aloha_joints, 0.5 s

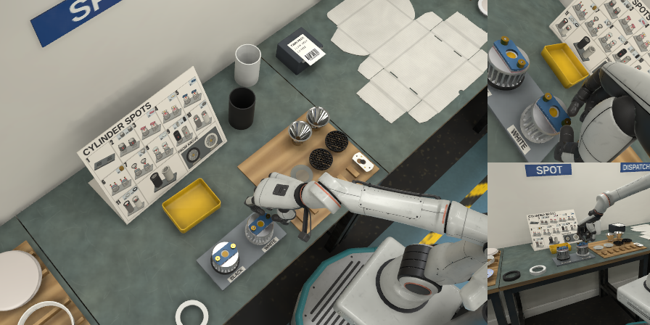R joints -19 -19 129 -14 39 -5, 484 161 91, 0 -1 -100, 96 28 -1, 7, tips 24 46 154, 25 87 157, 9 62 105, -14 57 94, -30 56 84. Torso joints 325. Base. Camera 214 678 1566, 26 -36 -89, -76 -65 4
[-0.333, -0.333, 2.248, -0.237, 0.684, -0.091, 0.05, 0.024, 0.046, 0.154, 0.025, 0.087, 0.157, 0.009, 0.062, 0.105, -0.014, 0.057, 0.094, -0.030, 0.056, 0.084, 0.325, 0.000, 0.000, 0.000]

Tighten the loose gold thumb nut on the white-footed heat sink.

[-0.170, -0.259, 2.187, 0.279, 0.825, -1.052, 0.05, 0.025, 0.046, 0.154, 0.025, 0.087, 0.157, 0.009, 0.062, 0.105, -0.014, 0.058, 0.093, -0.030, 0.056, 0.084, 0.325, 0.000, 0.000, 0.000]
